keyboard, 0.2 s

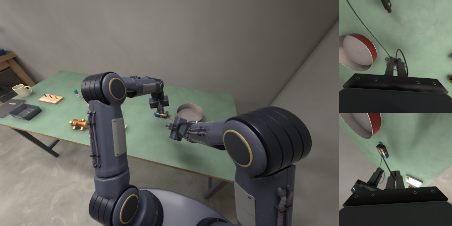R 3 572 435, -42 65 63, -29 56 -78, 4. L -53 586 568, 9 99 11, -99 10 -12, 9. Camera 1544, 0 72 69, 100 0 0

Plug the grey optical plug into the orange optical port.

R> d6 r3 k2 e4 j11 L> a1 f39 w3 i5 e9 j2 x9
